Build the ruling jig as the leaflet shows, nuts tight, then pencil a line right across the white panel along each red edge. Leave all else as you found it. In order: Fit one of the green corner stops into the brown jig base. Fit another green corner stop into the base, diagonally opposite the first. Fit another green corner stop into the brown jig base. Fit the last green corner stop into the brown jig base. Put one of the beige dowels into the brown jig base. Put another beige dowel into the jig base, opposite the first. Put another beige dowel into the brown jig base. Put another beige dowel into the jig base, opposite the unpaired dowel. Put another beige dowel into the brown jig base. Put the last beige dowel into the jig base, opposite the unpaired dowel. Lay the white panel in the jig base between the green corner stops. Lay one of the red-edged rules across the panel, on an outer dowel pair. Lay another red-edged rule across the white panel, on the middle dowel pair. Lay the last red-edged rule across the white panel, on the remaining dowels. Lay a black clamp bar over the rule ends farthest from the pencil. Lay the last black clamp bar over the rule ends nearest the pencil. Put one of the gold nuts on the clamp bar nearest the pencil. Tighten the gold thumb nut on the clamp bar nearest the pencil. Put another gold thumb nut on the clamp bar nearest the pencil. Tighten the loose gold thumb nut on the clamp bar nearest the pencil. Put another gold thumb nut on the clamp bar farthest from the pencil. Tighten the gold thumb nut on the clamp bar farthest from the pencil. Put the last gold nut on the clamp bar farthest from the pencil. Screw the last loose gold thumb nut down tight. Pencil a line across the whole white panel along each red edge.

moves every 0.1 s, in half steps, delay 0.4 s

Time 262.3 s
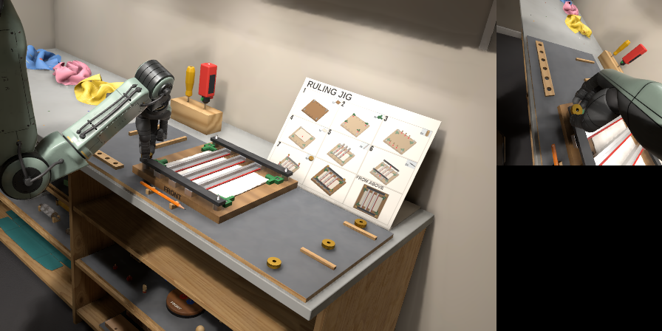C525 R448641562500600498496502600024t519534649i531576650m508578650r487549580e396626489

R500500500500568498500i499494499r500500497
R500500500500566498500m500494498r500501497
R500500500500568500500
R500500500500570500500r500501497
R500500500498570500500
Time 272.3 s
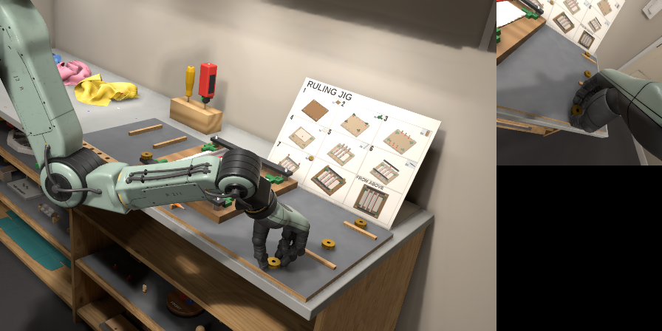C525 R531653472502600501584498555026t520533649i531579650m508576650r487548580e428619474

R497472505500496500500t500504499i499500500
R478462530500486500500t500509498i499499499m500498499r500500498
R458458560500474500500t500510498i499498499m500496499r500500496
R443456579500466500500t501508498i500497499m500496499
R435458589500460502500t500498501i501499501m500500501r500500502
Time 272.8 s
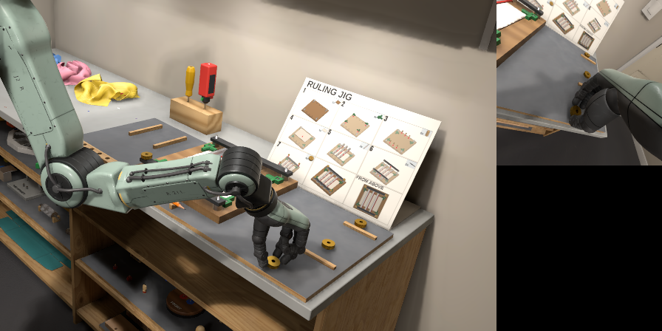C525 R531651472501600501583498555024t520532649i531573650m508576649r487548580e429619474

R431464594500458502500t500499502i501498501m500498501
R431470596501456502500i500498501m500497501
R429478596501456502500t500503500i500495500m500496500
R431486594501456502500t500505500i500495500m500496500
R443502581501464502500t500505500i500494500m500495500
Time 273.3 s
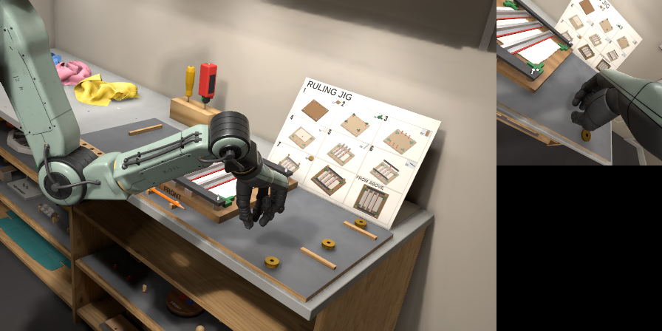C525 R518639491502600501564498576013t520540648i531571650m508573649r487548578e426620478

R456516559501474502500t500504500i500495500
R476514531501486502500t500505500m500495500
Rt500505500m500496500
hold
R500500500502500500500t500503499i499498499m500499499
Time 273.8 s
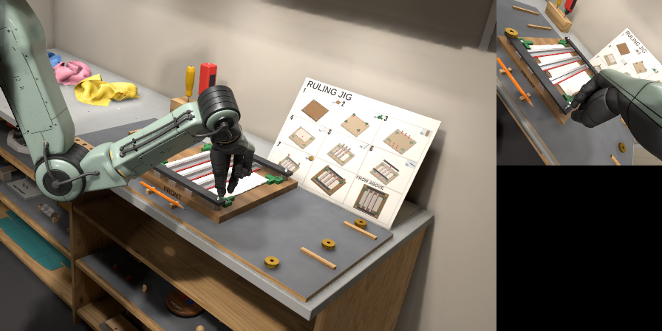C525 R502635513501600501535499594004t520544649i531565650m508568650r487548580e421622485

R503498497t500504498i499497499m500498499r500500499
R516488477500502500500t500497499i500504500m500505500
R534480453500504500500t500483501i501517501m500518501r499500500
R555484427500508500500t500474501i502525500m500524500r500500501
R568494408500510500500t500477500i500525500m500521500
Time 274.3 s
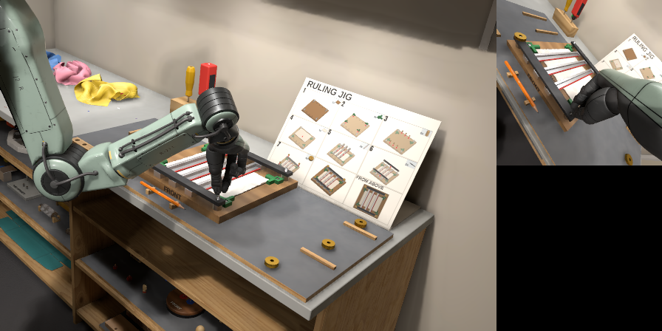C525 R499637517501600502529498596000t520549649i531562650m508563649r487548580e420622486

R572504400500510500500i499514499m500512500
R573514399500512500500
R572524400500512500500
R569530406498510500500
R560530418499510498500
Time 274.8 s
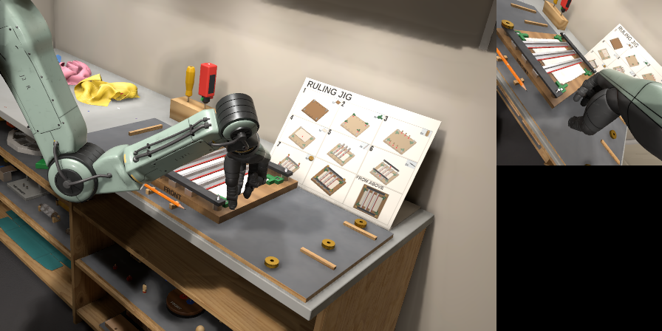C525 R512634499500600502535498594044t520524649i532588650m508587650r487548580e430619480

R546524437499508498500
R525514465
hold
hold
hold
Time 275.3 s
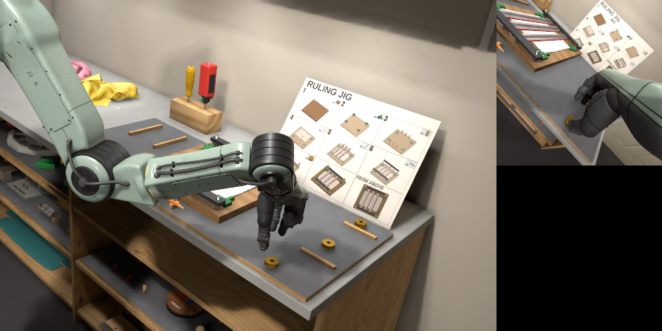C525 R530641474500600503543497590050t520521648i531590650m508590650r487548580e443611469

hold
hold
hold
hold
hold
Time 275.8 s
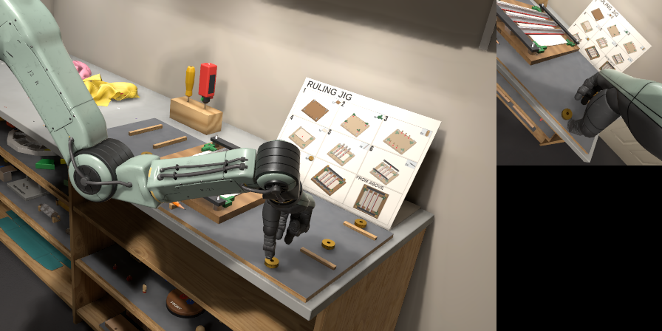C525 R532642471501600503544497590050t520521648i531590650m508590650r487548580e445609467

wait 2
R496520501t500503500i500497500m500497500
R491540504498500500500t500505500i500496500m500495500
R493544504i500496500m500495500
R495536503t500504500i500496500m500495500
R498524501t500503500i500496500m500495500
R500516500t500503500i500496500m500495500
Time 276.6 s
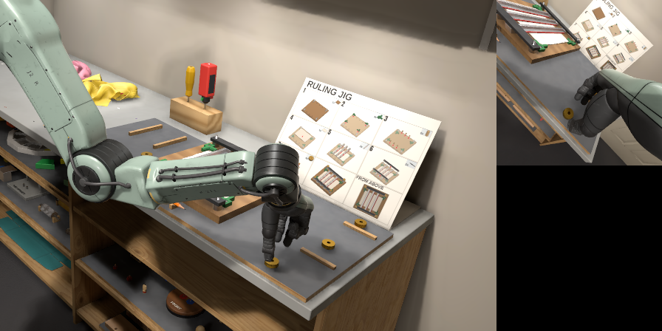C525 R531645472501600502544498590047t520523648i531589650m508588650r487548580e444610467

R500508500t500503500i500496500m500495500
Rt500503500i500496500m500495500
Rt499503500i500496500m500495500
Rt499503500i500496500m500495500
Rt500503500i500496500m500495500
